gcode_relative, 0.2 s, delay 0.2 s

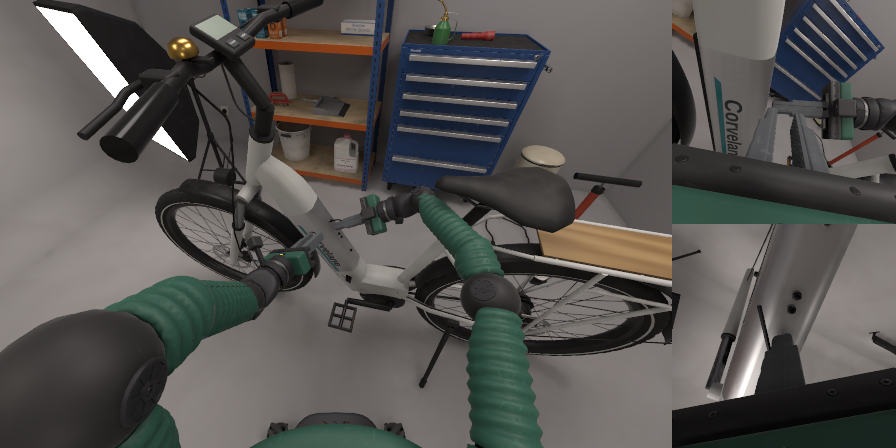R 699 -8 660, 13 85 -51, -83 -19 -53, 0. L 587 58 725, 86 -43 -27, -28 -85 44, 18. Base. Head 0 44. Camera 116 0 1235, 72 0 -70, 0 -100 0

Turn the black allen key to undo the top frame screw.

T1 G91 G1 X4.9 Y6.0 Z16.3 A4.3 B-2.5 C-6.7 S0.0
